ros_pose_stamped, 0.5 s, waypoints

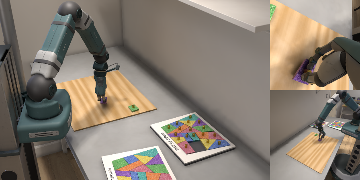R 287 377 46, -3 36 -93, -21 -91 -35, 4, tips 20 23 125, 23 43 118, 5 40 64. Base. Camera 302 -1335 985, 8 88 -46, 99 -11 -4
pose: {position: {x: 0.2865, y: 0.3765, z: 0.0460}, orientation: {x: -0.977, y: 0.101, z: 0.036, w: 0.182}}
gripper: {position: 0.0041}
thumb: {thumb_x: 0.0204, thumb_y: 0.0227, thumb_z: 0.1252}
index: {index_x: 0.0227, index_y: 0.0435, index_z: 0.1175}
middle: {middle_x: 0.0052, middle_y: 0.0400, middle_z: 0.0642}
base: {forward: 0.0000, left: 0.0000, turn_left: 0.000}

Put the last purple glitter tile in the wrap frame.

pose: {position: {x: 0.3902, y: 0.2555, z: 0.0698}, orientation: {x: -0.954, y: -0.054, z: 0.086, w: 0.280}}
gripper: {position: 0.0000}
thumb: {thumb_x: 0.0215, thumb_y: 0.0292, thumb_z: 0.1240}
index: {index_x: 0.0205, index_y: 0.0393, index_z: 0.1150}
